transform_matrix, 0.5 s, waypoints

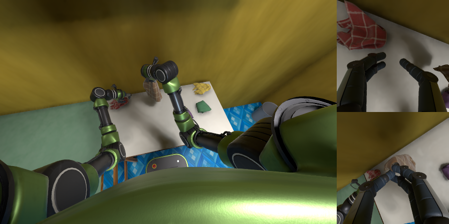R 590 6 349, 53 7 -84, -37 -88 -30, 0, tips 0 -3 145, 12 6 147, -12 -1 146. L 633 215 125, 34 -13 -93, 18 -96 20, 30, tips 0 24 145, 12 -23 146, -12 -23 147. Base. Head -11 63. Camera 96 -11 853, 44 -9 -89, -19 -98 0
right matrix: 0.765 -0.365 0.530 0.590 -0.470 -0.880 0.072 0.006 0.440 -0.304 -0.845 0.349; gripper: 0.000; thumb: 0.000 -0.003 0.145; index: 0.012 0.006 0.147; middle: -0.012 -0.001 0.146
left matrix: 0.925 0.175 0.336 0.633 0.231 -0.963 -0.135 0.215 0.300 0.202 -0.932 0.125; gripper: 0.030; thumb: 0.000 0.024 0.145; index: 0.012 -0.023 0.146; middle: -0.012 -0.023 0.147
base: 0.000 0.000 0.000
head: -0.192 1.098

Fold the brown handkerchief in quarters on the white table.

right matrix: 0.761 -0.365 0.537 0.589 -0.471 -0.879 0.070 0.006 0.446 -0.306 -0.841 0.354; thumb: 0.000 0.020 0.130; index: 0.012 -0.016 0.136; middle: -0.012 -0.019 0.136
left matrix: 0.925 0.175 0.336 0.633 0.231 -0.963 -0.135 0.215 0.300 0.203 -0.932 0.125; thumb: 0.000 0.024 0.146; index: 0.012 -0.023 0.147
head: -0.193 1.098
